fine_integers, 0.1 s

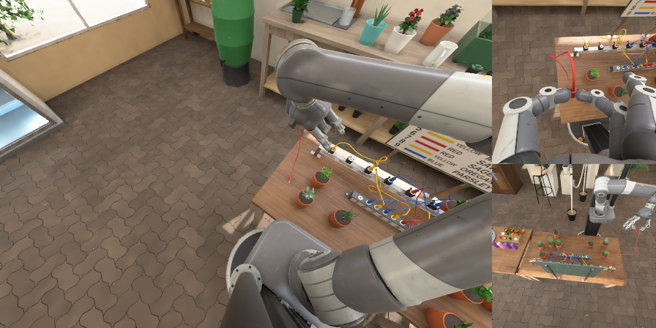R 436 242 436, 49 -16 -86, -19 -98 7, 6, tips 0 -17 159, 30 95 176, 0 12 161, -30 95 176. Base. Head 35 61. Camera -6 194 858, 40 28 -87, 57 -82 0
43589,24216,43637,29030,-2570,7935,580,0,-1747,15857,3034,9481,17649,0,1163,16084,-3034,9450,17629,0,0,0,6124,10613

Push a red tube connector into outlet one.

42998,23823,48244,28416,-2525,9737,0,0,-187,14825,3034,9474,17655,0,-1302,14439,-3034,9472,17649,2,-3,3,6124,10613
